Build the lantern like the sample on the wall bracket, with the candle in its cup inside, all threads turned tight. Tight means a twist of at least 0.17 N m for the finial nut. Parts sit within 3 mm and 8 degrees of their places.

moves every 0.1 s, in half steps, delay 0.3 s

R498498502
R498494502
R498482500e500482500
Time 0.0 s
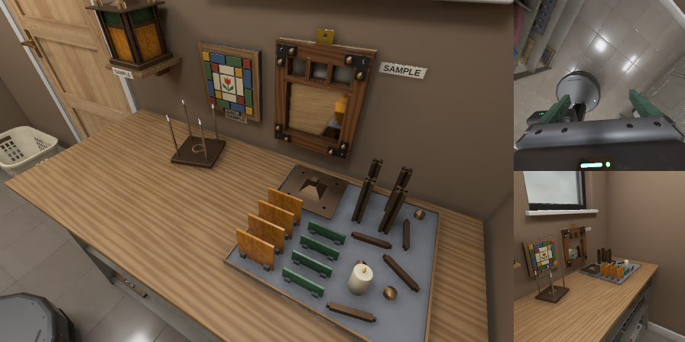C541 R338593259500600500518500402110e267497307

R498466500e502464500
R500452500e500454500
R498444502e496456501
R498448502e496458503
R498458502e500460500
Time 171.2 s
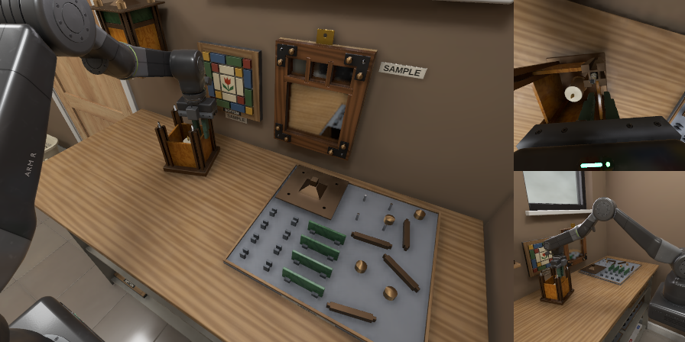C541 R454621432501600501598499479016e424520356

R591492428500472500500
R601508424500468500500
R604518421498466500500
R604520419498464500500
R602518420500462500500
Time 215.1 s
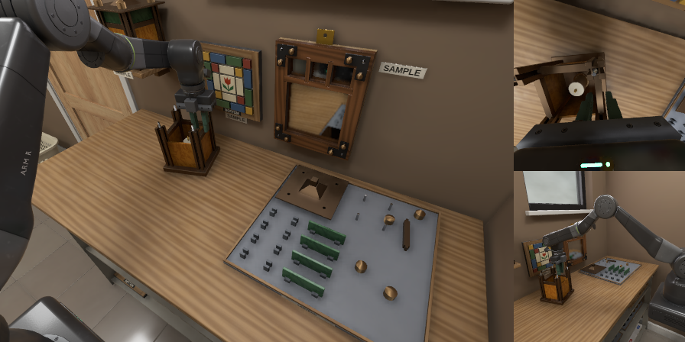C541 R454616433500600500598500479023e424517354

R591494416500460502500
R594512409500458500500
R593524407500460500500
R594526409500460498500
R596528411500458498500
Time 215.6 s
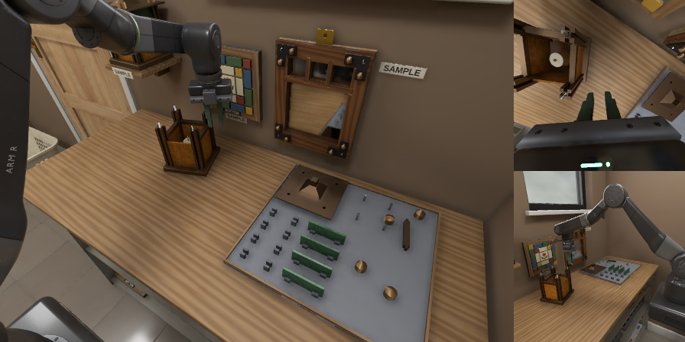C541 R471605417500600500600500508020e431506343

R594528409500456500500
R594528409500458500500
R594528409500458498500
R594528411500458498500
R594528411500460498500
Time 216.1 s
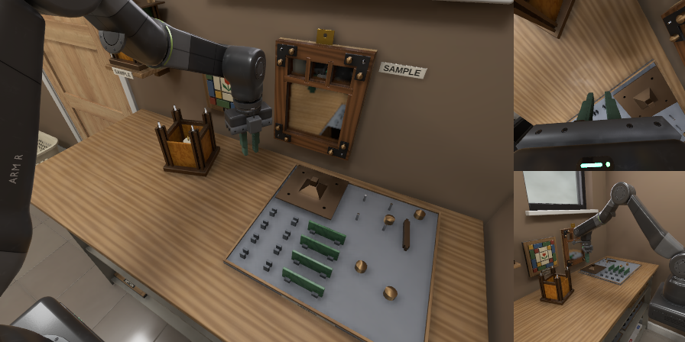C541 R496612393499600501589500545020e444502334

R594528409500464498500
R592528410498466500500
R590530412498468500500
R587534417500470498500
R572540432502478498500
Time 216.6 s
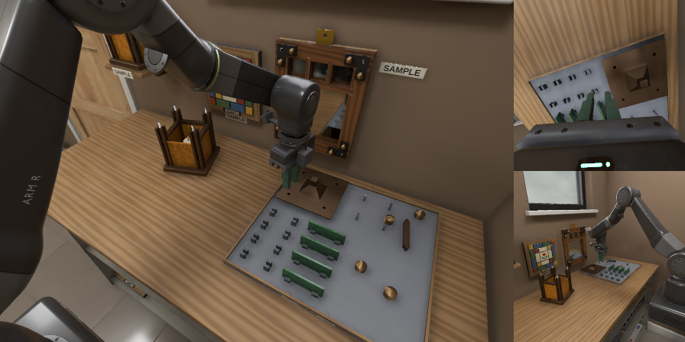C541 R522620369500600501567500574020e460504326

R551544449500488498500
R529540472
R512528487
R499514496500500500500
hold
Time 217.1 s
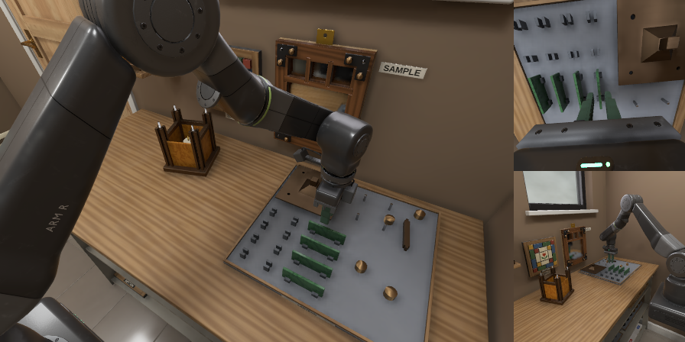C541 R540630352500600500552500586020e475512320

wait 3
R496498501
hold
R496498501
hold
hold
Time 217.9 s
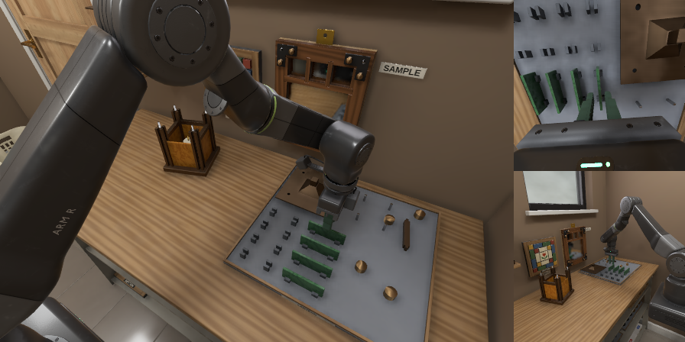C541 R542634350500600500551500586020e478515320

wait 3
R498508500
R498520500
R498534498
R498538498
R498532498
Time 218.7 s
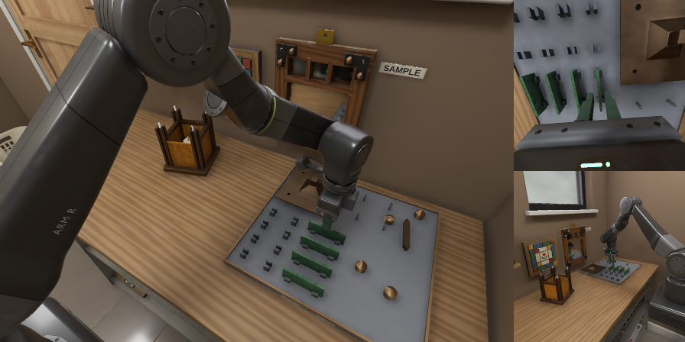C541 R542634351500600500551500586020e478515321

R498520500
R498510498
hold
R498500498
R498498500500500500480
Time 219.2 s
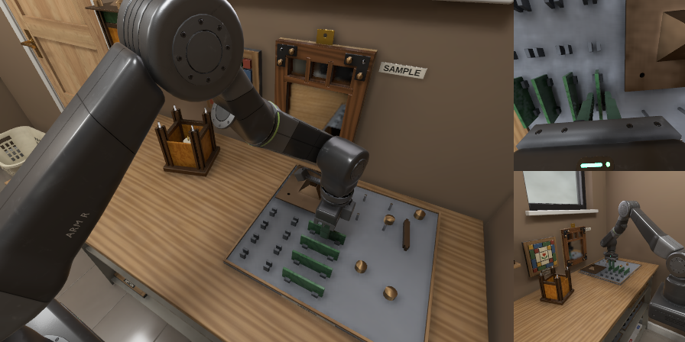C541 R542643351500600500551500586020e480520323

hold
hold
hold
hold
hold
hold
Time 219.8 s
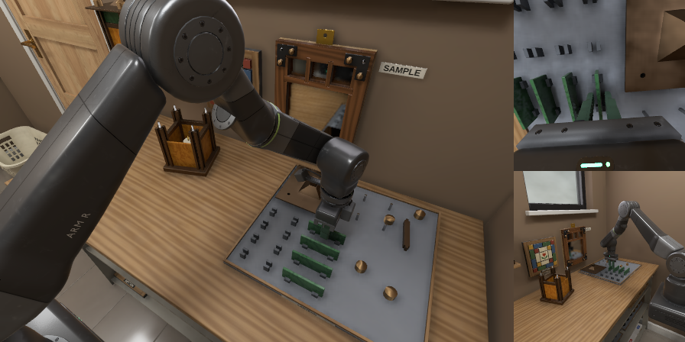C541 R542644351500600500551500586020e481520323

hold
R498482498
R496464501
R488438509
R475420519500498500500
R454420544500494500500
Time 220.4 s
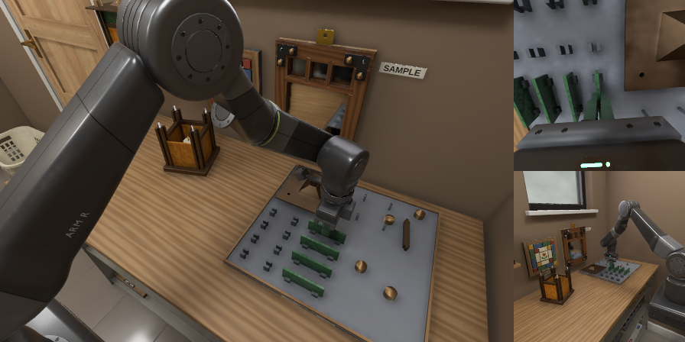C541 R542641351500600500551500586005e480520323

R432434567500492500500
R417450581500492500500
R411458584500494502500
R412462586500492502500
R412462588500492502500
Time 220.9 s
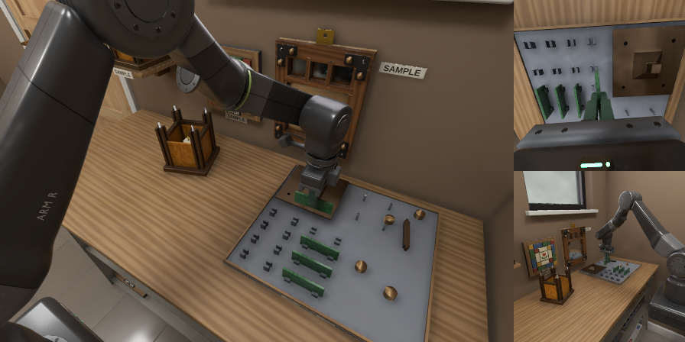C541 R531624362500600500548500588005e469509323

R412464586500492502500
R412464586503490504500
R412462586503490504500
R412462586500490502500
R412464586500490502500
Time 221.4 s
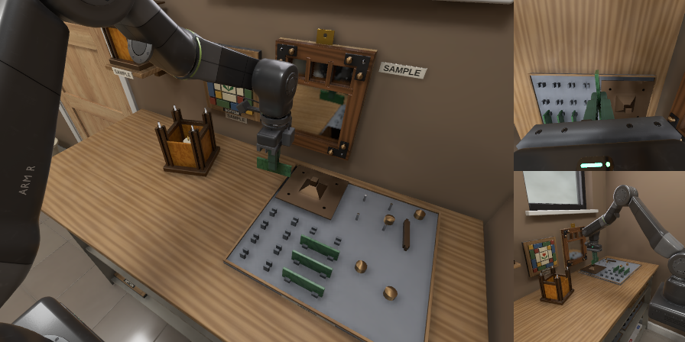C541 R507614385499600500541501591005e454504330

R412464586502490502500
R413464585502492502500
R413462585500492502500
R412464586500490502500
R412464586502492502500
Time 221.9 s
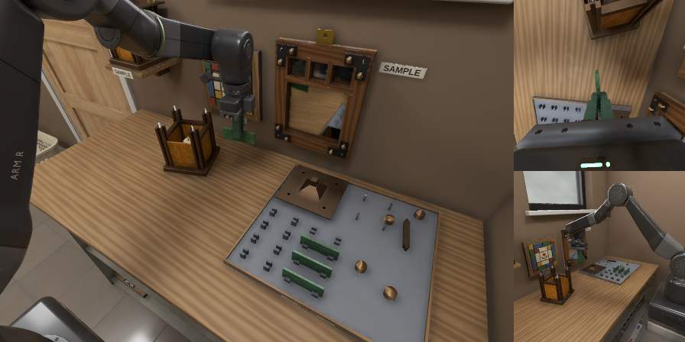C541 R483604409497600501533500595005e440504338

R413464585502492502500
R415464585500492502500
R415470583500494502500
R420478578502494502500
R437500560502496502500
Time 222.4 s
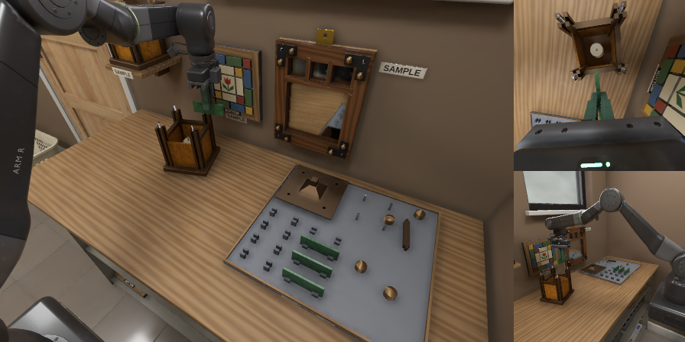C541 R460595432496600501525500597005e429510348

R456520542
R478528521
R493524506
R501512496
hold
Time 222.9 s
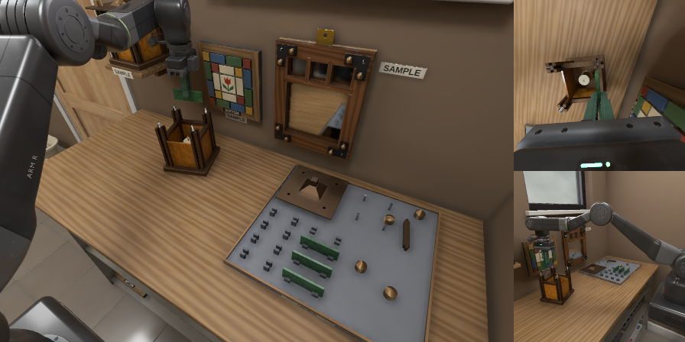C541 R443595449495600501522500598005e420524359

R502498498
hold
hold
hold
hold
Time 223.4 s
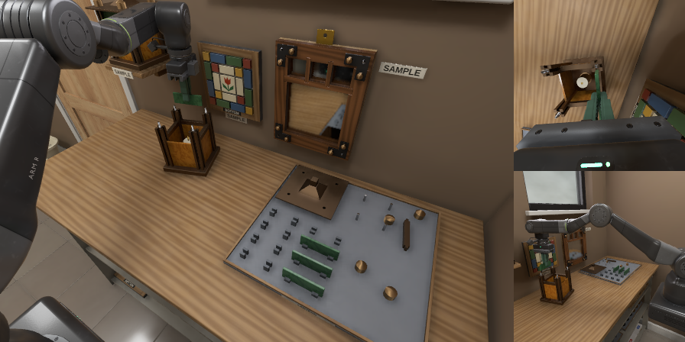C541 R443598450495600501522500598005e420526360

hold
hold
hold
R503498495
R505498493
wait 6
R500506498
R500516498500498502500
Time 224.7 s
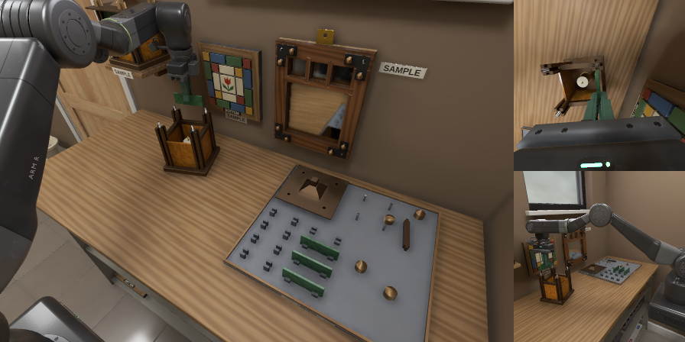C541 R443598449495600501522500598005e420525360

R500522498
R502520498
R501516496
R501510496
R502504498
R504502497
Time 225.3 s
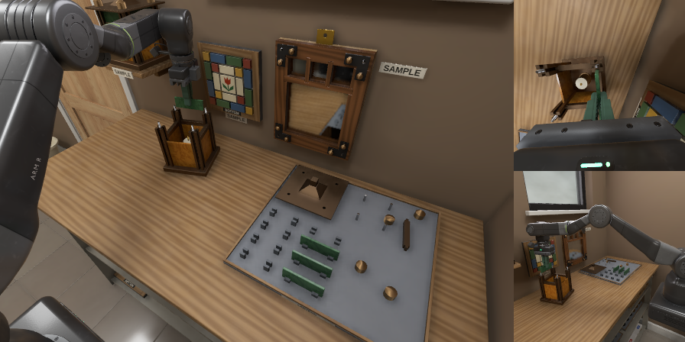C541 R443602449494600501521500598005e420527361

R504506497
R501508496
hold
hold
hold
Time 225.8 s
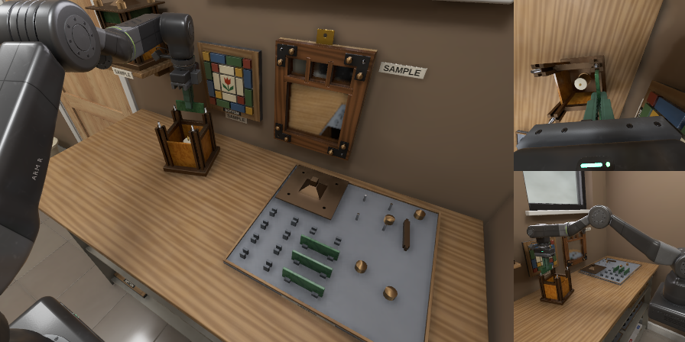C541 R443604449494600501521500598005e421527361

hold
R500510498499500494500
R500522498498500490500
R498530498498500492500
R500528498
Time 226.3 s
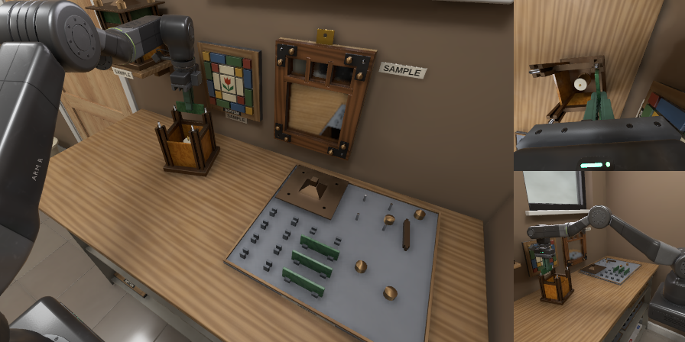C541 R443605449494600501521500598005e420527361

R500522498
R501514496
hold
hold
R500500498
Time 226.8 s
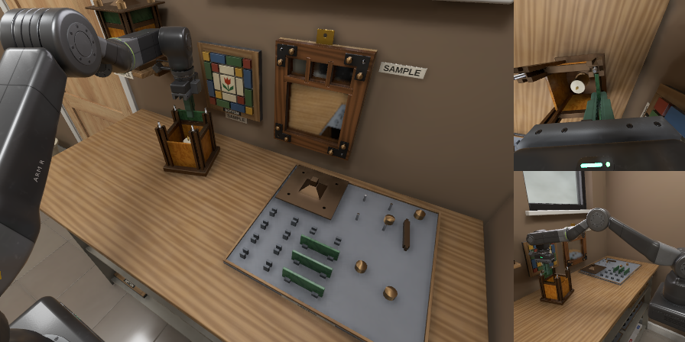C541 R443613449499600500521500598005e419530363

hold
hold
R500500498500500500511
hold
hold
R501498496
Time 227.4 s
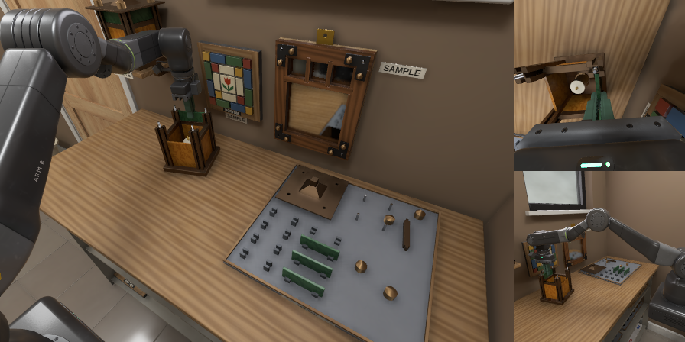C541 R443613449499600500521500598005e419530363

hold
hold
hold
hold
hold
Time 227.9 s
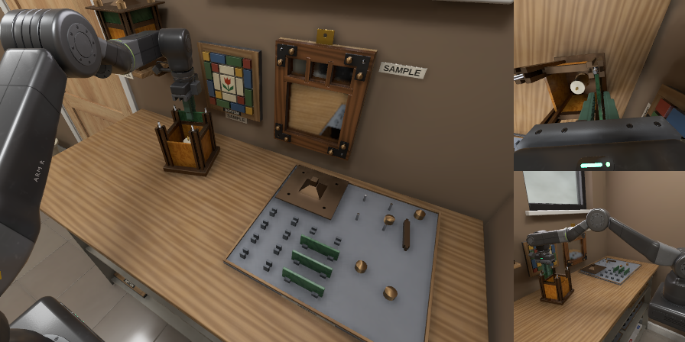C541 R443613449499600500521500598016e419530363

hold
R500486498
R500468498
R502442498
R501422496
R502418498
R500430498
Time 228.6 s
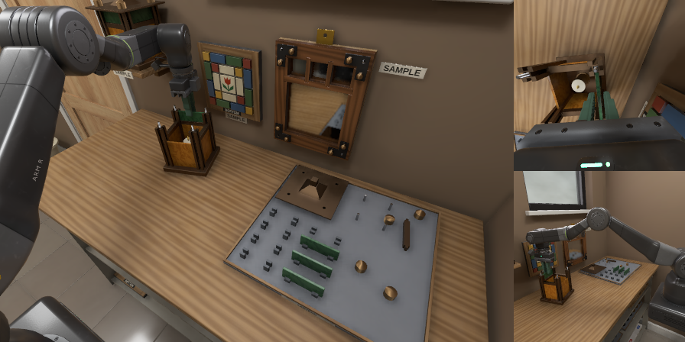C541 R443609449499600500521500598016e419529362

R500452498
R499472496
R501494496
R501508496
R502510498
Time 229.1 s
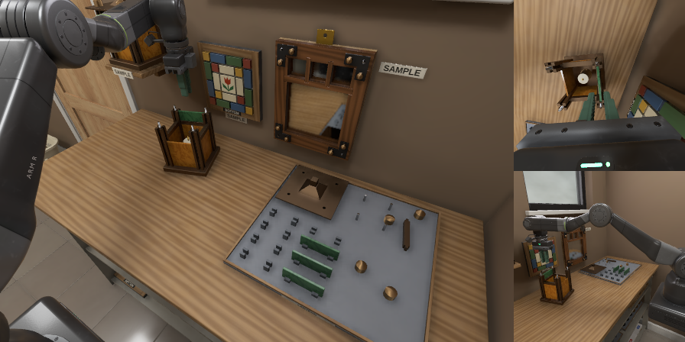C541 R443592450499600500521500598016e419525360

hold
hold
hold
B500496500
B500484500
B499467500
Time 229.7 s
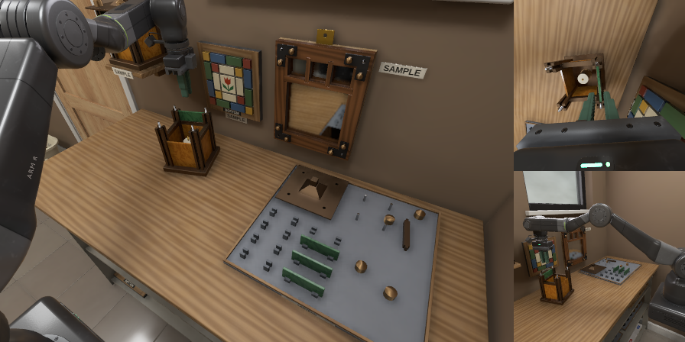C541 R443593449499600500521500598016e419526360

B499455500
B499452501
B500457501
B500470500
B500487500
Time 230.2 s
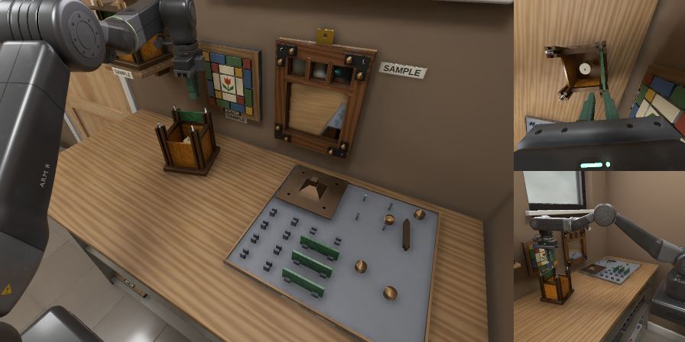C541 R450593445500600500521501598016e429525354

hold
hold
hold
hold
hold
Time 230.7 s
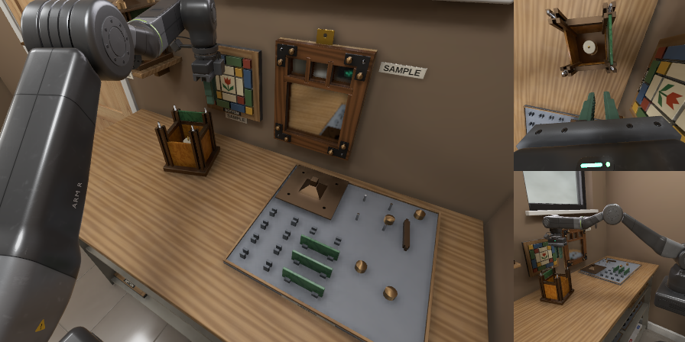C541 R464593436499600500521500598016e440526347

hold
hold
hold
hold
hold
R501482496500500500511
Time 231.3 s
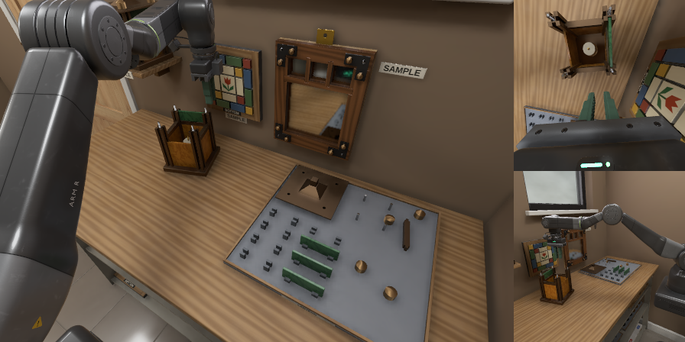C541 R464593437499600500521500598016e440526347

R505468493500504500500
R523460481500510500500
R546466468500516500500
R573488450500526500500
R591512436500534500500
R600528430500538500500
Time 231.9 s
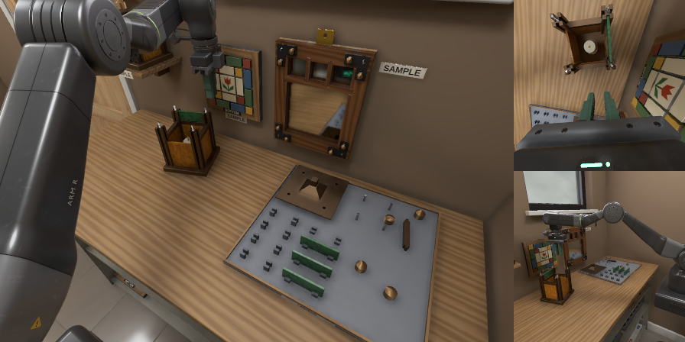C541 R467587434499600500526500597027e440524346

R600534430500538500500
R600538430500538500500
R602536430500540500500
R602536428500544498500
R600536430500544498500
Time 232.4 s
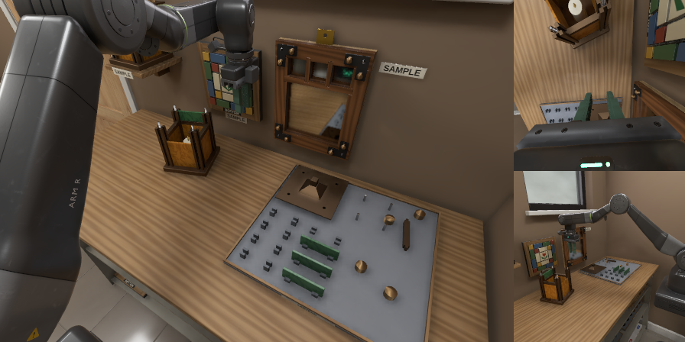C541 R489592420499600500552501585027e452514337

R600536430500544500500
R600536430500546500500
R600536430500548498500
R600538430500548498500
R600538430500546500500
